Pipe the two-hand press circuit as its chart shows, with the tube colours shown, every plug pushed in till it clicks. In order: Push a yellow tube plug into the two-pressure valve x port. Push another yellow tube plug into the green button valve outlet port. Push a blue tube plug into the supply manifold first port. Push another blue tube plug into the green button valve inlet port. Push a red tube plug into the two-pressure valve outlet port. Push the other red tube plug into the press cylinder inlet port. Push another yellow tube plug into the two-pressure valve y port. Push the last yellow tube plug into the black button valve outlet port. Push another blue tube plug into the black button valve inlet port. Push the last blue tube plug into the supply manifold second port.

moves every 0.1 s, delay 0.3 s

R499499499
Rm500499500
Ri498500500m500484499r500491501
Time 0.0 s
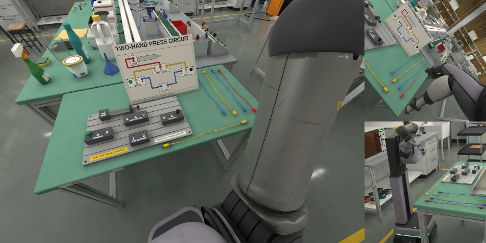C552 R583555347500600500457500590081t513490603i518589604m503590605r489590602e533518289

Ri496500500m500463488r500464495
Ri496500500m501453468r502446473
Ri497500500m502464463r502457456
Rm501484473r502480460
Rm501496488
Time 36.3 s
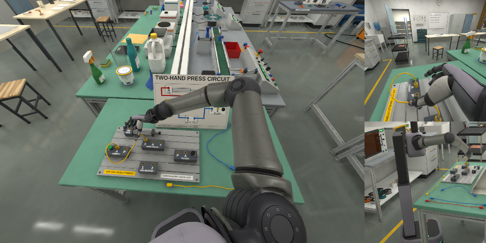C552 R443629329457564437417498556042t512502605i513577605m506536563r491534556e538562318

R551504488502477497500
R553506488502476497500
R555508487502476498500
R556509487502477498500
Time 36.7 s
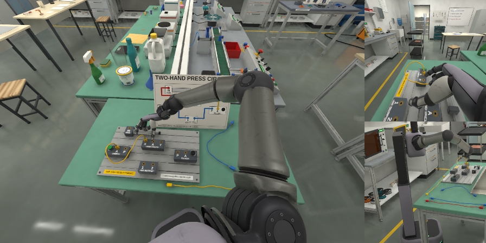C552 R460629326477568430405501532042t512502605i513577605m506536563r491534556e544558316

R557511488501477498500
R558512489501477499500
R559513490501476499500
R560514490501476500500
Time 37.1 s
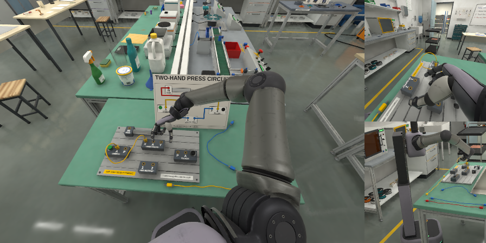C552 R479631322497570428400502506042t512502605i513577605m506536563r491534556e550558315

R560515491501476500500
R559515493500477500500
R558515494500477500500
R556515496500477500500
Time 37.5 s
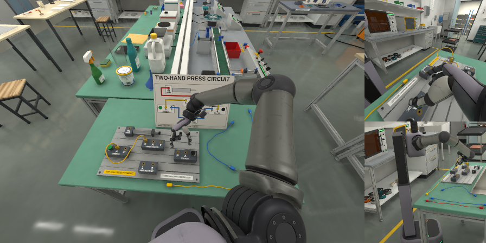C552 R500636318516571431402502479042t512502605i513577605m506536563r491534556e555560313

R553515498500476500500
R550514500499477499500
R544514501499478499500
R537514502498481499500
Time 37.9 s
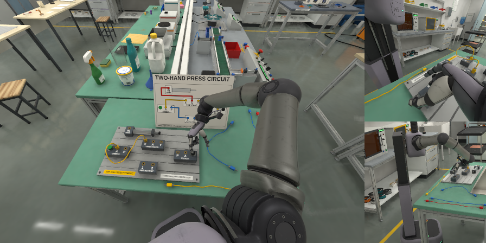C552 R521641317533571438411501454042t512502605i513577605m506536563r491534556e558562313

R527514501499487500500
R518513500499493500500
R509509499
hold
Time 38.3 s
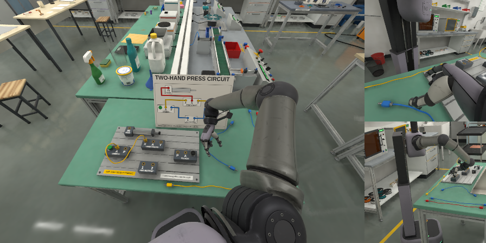C552 R536646318547570447425500434042t512502605i513577605m506536563r491534556e557565314

hold
hold
hold
R509507490500495499500t500504500i500495500
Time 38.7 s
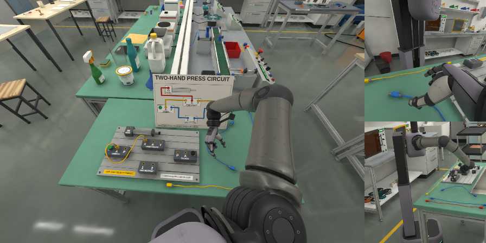C552 R539649318549570448428500431042t512502605i513577605m506536563r491534556e556567314

R518515482500490499500
R524522477500486499500i500495500
R525526477500485500500t500503500i500495500
R524528479500485500500t500503500i500495500
